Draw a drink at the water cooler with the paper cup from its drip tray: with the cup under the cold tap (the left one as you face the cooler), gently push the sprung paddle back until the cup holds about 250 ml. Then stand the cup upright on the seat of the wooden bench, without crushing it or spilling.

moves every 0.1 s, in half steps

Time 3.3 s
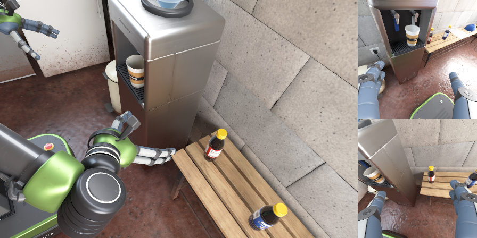C553 R497612316551555566575510434126t500425646i512574647m488574647e411545298 L401624410583555494496496400126t500575645i512426647m488426647e323541371

R498498501 L498500501
R498500501
R498506501e500506500 L498506501e500506500
R498512501e500514500 L498514501e500514500
R497522499e498524501 L498522501e500524500
R497528499e498532501 L498530501e499532498
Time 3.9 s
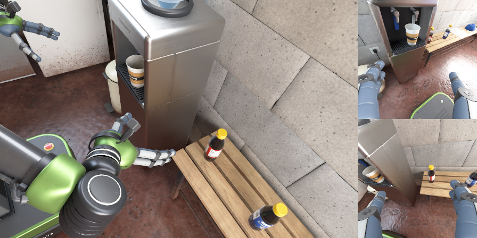C553 R497614316551555566575510434126t500425646i512574647m488574647e411546298 L401626411583556494496496400126t500575645i512426647m488426647e323543371

R497538499e498540501 L497538499e499540498
R498544501e500548500 L497546499e499548498
R498552501e500552500 L499554498e500552500
R498560501e504554498 L500560500e502556504
R498564501e506554498 L500564500e503556507
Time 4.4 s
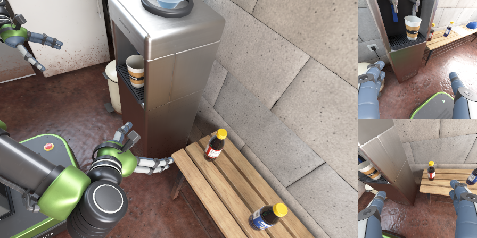C553 R497625316551555567575511434126t500425646i512574647m488574647e411556298 L401637410583555494496496400126t500575645i512426647m488426647e323553371

R498562501e506552498 L498562501e504556505
R500556500e502552499 L498556501e501554502
R500552500e500554500 L498552501e500554500
R498554501e500554500 L498554501e500554500
R497550499e498554501 L497552499e500554500
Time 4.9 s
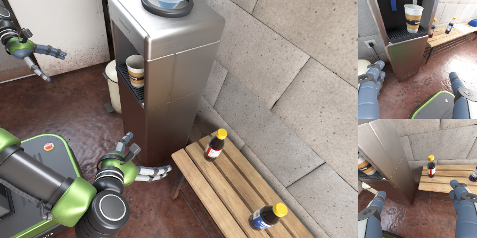C553 R497638316551554567575510434126t500425646i512574647m488574647e412567298 L401650410583555494496496400126t500575645i512426647m488426647e323564372

R497552499e500554500 L497554499e500554500
R497552499e500554500 L498554501e500554500
R498552501e500554500 L498554501e500554500
R500550500e498554501 L498550501e499554498
R500552500e500554500 L498552501e500554500
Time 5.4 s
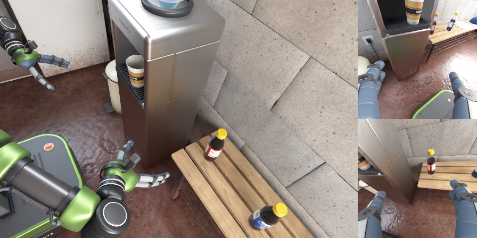C553 R497648316551555566575510434126t500425646i512574647m488574647e412579298 L401660411583555494496496400126t500575645i512426647m488426647e323576372

R498552501e500554500 L497552499e499554498
R498554501e500554500 L500556500e501554502
R498552501e500554500 L500554500e500554500
R498552501e500554500 L500554500e500554500
R498550501e498554501 L498550501e499554498
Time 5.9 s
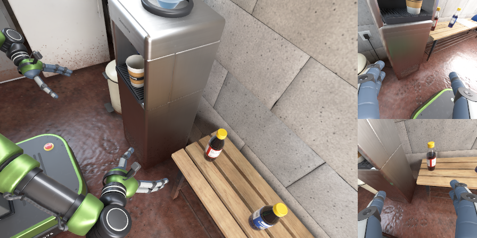C553 R497660316551555567575510434126t500425646i512574647m488574647e412590298 L401672410583555494496496400126t500575645i512426647m488426647e323587372

R498554501e500554500 L497554499e500554500
R497554499e500554500 L497554499e500554500
R499552498e500554500 L497554499e500554500
R499550498e498554501 L498550501e499554498
R500552500e500554500 L498552501e500554500
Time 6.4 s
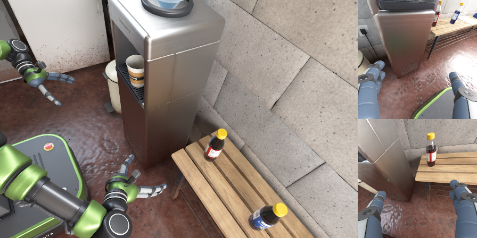C553 R497671316551555566575510434126t500425646i512574647m488574647e412601298 L400683410583555494496496400126t500575645i512426647m488426647e323598372

R498552501e498554501 L500552500e500554500
R498554501e500554500 L500554500e501554502
R498550501e498554501 L500552500e500554500
R498552501e500554500 L498554501e500554500
R498552501e500554500 L498554501e500554500
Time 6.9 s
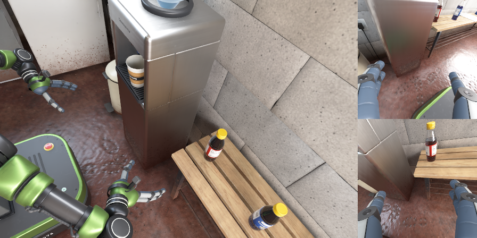C553 R497683316551555567575510434126t500425646i512574647m488574647e412613298 L401695410583555494496496400126t500575645i512426647m488426647e323610372

R498552501e500554500 L498554501e500554500
R500550500e500554500 L498552501e500554500
R500552500e500554500 L500552500e500554500
R500554500e500554500 L500554500e500554500
R498554501e500554500 L499554498e500554500
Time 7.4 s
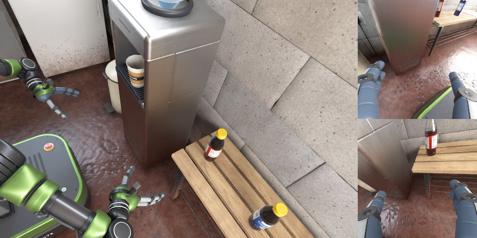C553 R497694316551555566575510434126t500425646i512574647m488574647e412624298 L401706410583555494496496400126t500575645i512426647m488426647e323621372

R498554501e500554500 L498554501e500554500
R497552499e498554501 L498552501e500554500
R499550498e498554501 L498552501e500554500
R499550498e498554501 L500552500e499554498
R500546500e496554502 L499548498e498554496
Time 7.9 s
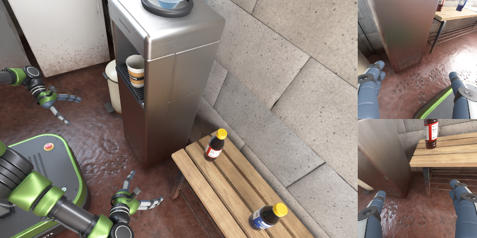C553 R497705316551555566575510434126t500425646i512574647m488574647e412635298 L401717410583555494496496400126t500575645i512426647m488426647e323632372

R498542501e494556502 L500542500e497552493
R498534501e494546502 L498534501e498544494
R498526501e496534502 L498526501e498532496
R498516501e498520501 L498518501e500520500
hold
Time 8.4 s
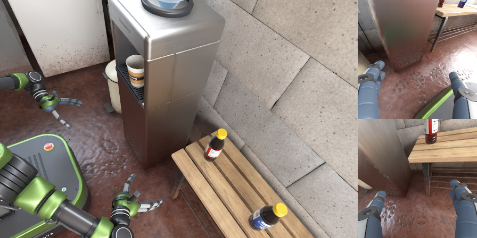C553 R497711316551555566575510434126t500425646i512574647m488574647e411644298 L400724410583556494496496400126t500575645i512426647m488426647e323641371

hold
hold
R494490511t500504500i500496500m500496500
R488478522501502497500t500512500i500488500m500488500
R478458541502502495500t500508503i500494502m500494502
R470440558503504492500t500501499i500499499m500499499
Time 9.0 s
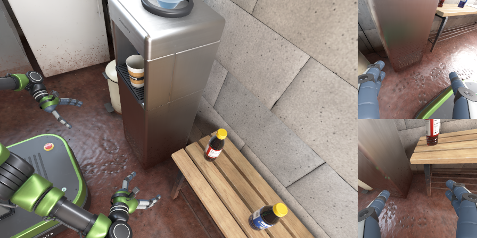C553 R496709319552554566574510434114t500434647i512565647m488565647e406645300 L400724411583556494496496400126t500575645i512426647m488426647e323641371

R462424576503504492500t500502499i500497499m500497499
R458414587505504491500t500500498i500498499m500498499
R456410592504504490500t500503499i500497499m500497499
R455408594506504489500t500509502i500493501m500493501
R453410595506506489500t500522502i500483502m500483502
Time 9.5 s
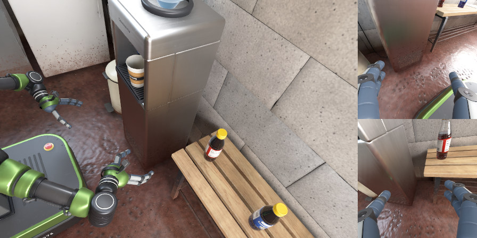C553 R488691337557549565572507431108t500437646i512562647m488562647e386645307 L400724411583555494496496400126t500575645i512426647m488426647e323641371

R455410596507506491500t500500499i500501500m500501500
R455412596507506491500t500494498i500505499m500505499
R456414598506504489500
R460426586507504491500
R474450556t500498500
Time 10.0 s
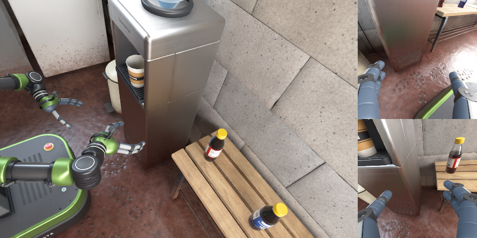C553 R479673357563543564570504429107t500438645i512561647m488561647e370642302 L400724411583555494496496400126t500575645i512426647m488426647e323641371

R487476527
hold
hold
hold
R505496511497498499500
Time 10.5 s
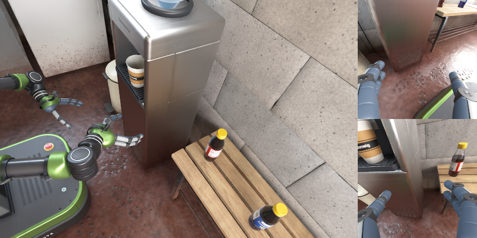C553 R477670360564541565569505428108t500437645i512562647m488562647e368641300 L400724411583555494496496400126t500575645i512426647m488426647e323641371

R508490529496498500500
R511478554493498499500
R507466575491500499500
R499450591
R483436600495502498500
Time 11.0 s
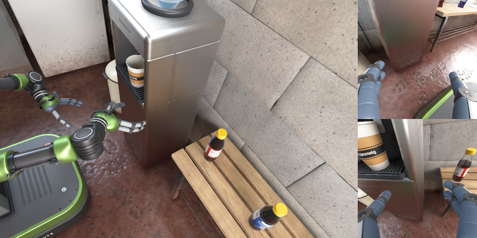C553 R478664374564544563570501428108t500437645i512562647m488562647e373642296 L400724411583555494496496400126t500575645i512426647m488426647e323641371

R468426600500504496500
R453418595504506494500
R443416588509506490500
R439416583513506488500
R440422575514506486500
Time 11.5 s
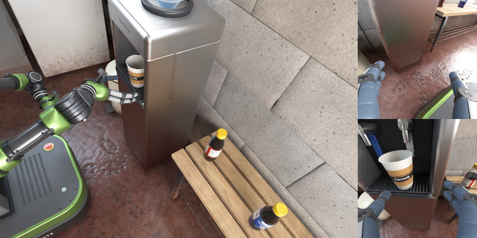C553 R468647393569538561566499425108t500437645i512562647m488562647e379643289 L400724411583555494496496400126t500575645i512426647m488426647e323641371

R444428564515504485500
R455442549514504486500
R467458535511502489500
R480476519506502493500
hold
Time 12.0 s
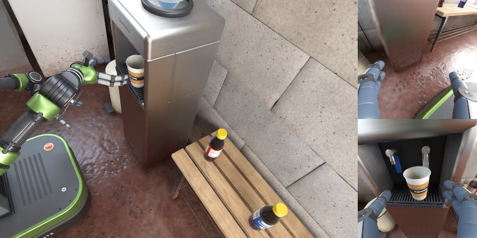C553 R461637402574528562564500423108t500437645i512562647m488562647e384643285 L400724411583555494496496400126t500575645i512426647m488426647e323641371

R496496502
hold
hold
R507506506t500504500i500496500m500496500
R516514513499502503500t500505500i500495500m500495500
R531526524497506503500t500505500i500495500m500495500
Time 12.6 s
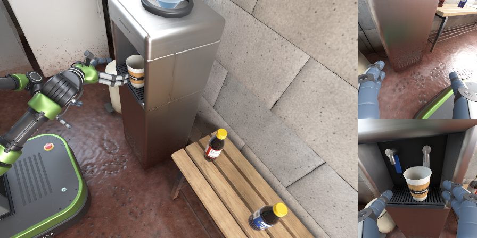C553 R462638403574528561564500423101t500440645i512558647m488558647e384643286 L400724411583555494496496400126t500575645i512426647m488426647e323641371

R542534534498508505500t500504500
R555542544496508506500t500512501i500491501m500491501
R561546548496508506500t500501500i500499500m500499500
R566544551496508506500
R564538549497508503500
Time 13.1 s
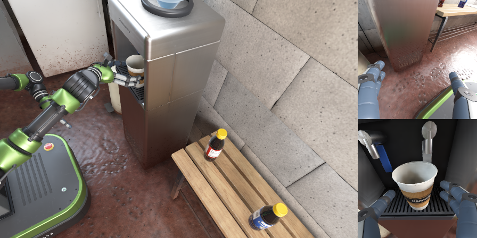C553 R474647413576533556559500419093t500444646i512555647m488555647e392645297 L400724411583555494496496400126t500575645i512426647m488426647e323641371

R556528542
R547520535498502501500
R539512525
R533508521
R527508519
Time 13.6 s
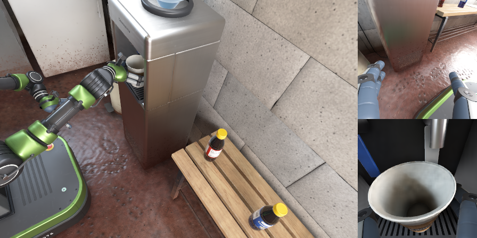C553 R484651419577534554558500418095t500443645i512555647m488555647e399646306 L400724411583555494496496400126t500575645i512426647m488426647e323641371

R522504517
R515504511
hold
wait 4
R497498499
R497496497
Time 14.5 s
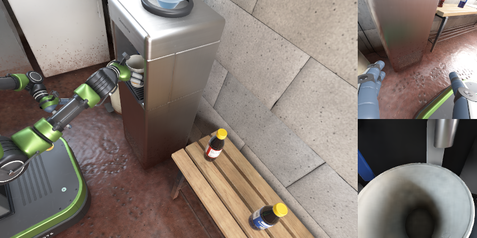C553 R486652421577534554558500418095t500443645i512555647m488555647e401646309 L400724411583555494496496400126t500575645i512426647m488426647e323641371

hold
hold
hold
Rt500504500i500496500m500496500
Rt500512500i500488500m500488500
Rt500512500i500488500m500488500
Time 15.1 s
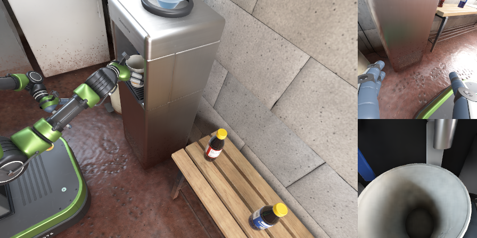C553 R486652421577534554558500418082t500450646i512549647m488549647e401646309 L400724411583555494496496400126t500575645i512426647m488426647e323641371

Rt500512500i500488500m500488500
Rt500512500i500488500m500488500
Rt500512500i500488500m500488500
Rt500512500i500488500m500488500
Rt500512500i500488500m500488500
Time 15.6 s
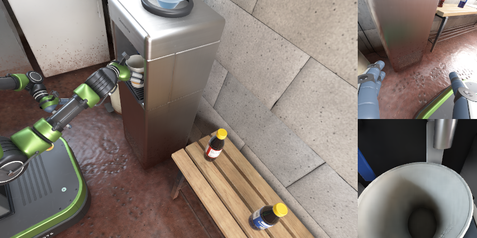C553 R486652421577534554558500418048t500467646i512532647m488532647e401646309 L400724411583555494496496400126t500575645i512426647m488426647e323641371

Rt500498500i500502500m500488500
hold
Rt500505498i500498499m500499499
Rt500511498i500493499
hold
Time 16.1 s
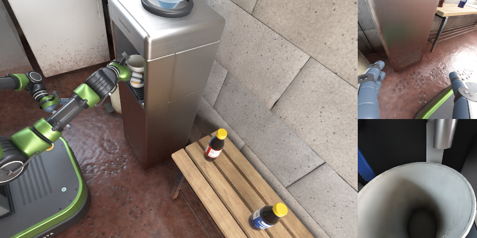C553 R486652421577534554558500418042t500469645i512530646m488526646e401646309 L400724411583555494496496400126t500575645i512426647m488426647e323641371

Rt500506499i500497500m500499499
Rt500504499
Rt500503500
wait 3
Rt500505499i500498500m500498500
hold
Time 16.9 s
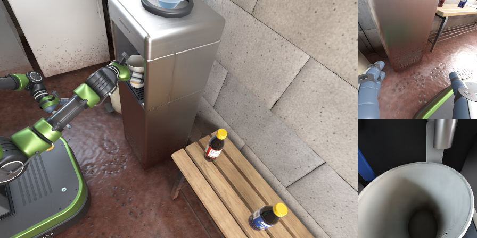C553 R486652421577534554558500418038t500472645i512528646m488526646e401646309 L400724411583555494496496400126t500575645i512426647m488426647e323641371

R493496499
R485494500500498500500
R475492508500494500500
R469492519500490500500
R467492529500486500500
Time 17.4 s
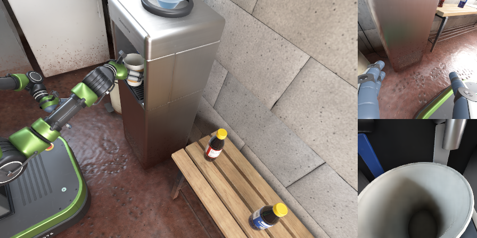C553 R482651423575534557561500420037t500473645i512527646m488526646e400646309 L400724411583555494496496400126t500575645i512426647m488426647e323641371

R467492535500486500500
R468494539500486500500
R469496541501486502500
R469498541500488500500
R471496540500490500500
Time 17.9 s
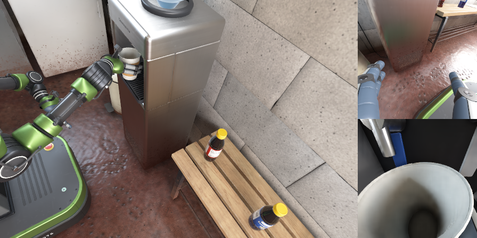C553 R476650431570534563567500426036t500473645i512527646m488526646e402645312 L400724411583555494496496400126t500575645i512426647m488426647e323641371

R474496537500492500500
R480498530500492500500
R488498518
R492498508
R496498502
